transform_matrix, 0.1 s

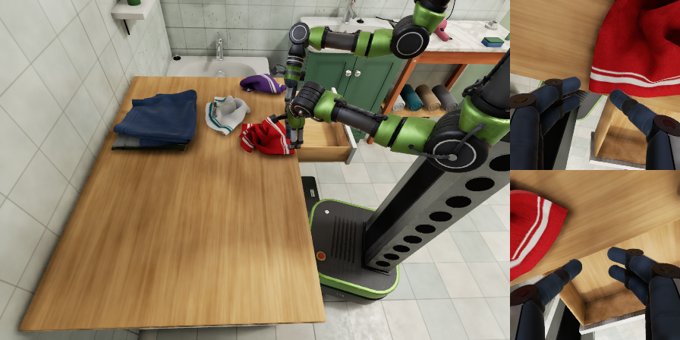R 475 -182 916, -1 -1 -100, 0 -100 1, 29, tips 0 -23 145, 12 22 146, -12 23 147. L 423 37 913, 0 0 -100, 47 -88 0, 33, tips 0 25 145, 12 -24 146, -12 -24 146. Base. Camera 380 705 1564, 15 -60 -78, -96 -28 3
right matrix: 1.000 -0.001 -0.012 0.475 -0.001 -1.000 -0.005 -0.182 -0.012 0.005 -1.000 0.916; gripper: 0.029; thumb: 0.000 -0.023 0.145; index: 0.012 0.022 0.146; middle: -0.012 0.023 0.147
left matrix: 0.884 0.468 -0.002 0.423 0.468 -0.884 0.002 0.037 -0.001 -0.002 -1.000 0.913; gripper: 0.033; thumb: 0.000 0.025 0.145; index: 0.012 -0.024 0.146; middle: -0.012 -0.024 0.146
base: 0.000 0.000 0.000

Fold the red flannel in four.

right matrix: 0.995 0.104 -0.005 0.501 0.104 -0.995 -0.002 -0.158 -0.005 0.001 -1.000 0.909; middle: -0.012 0.022 0.147
left matrix: 0.884 0.468 -0.003 0.423 0.468 -0.884 0.001 0.037 -0.002 -0.002 -1.000 0.913; gripper: 0.032; thumb: 0.000 0.026 0.145
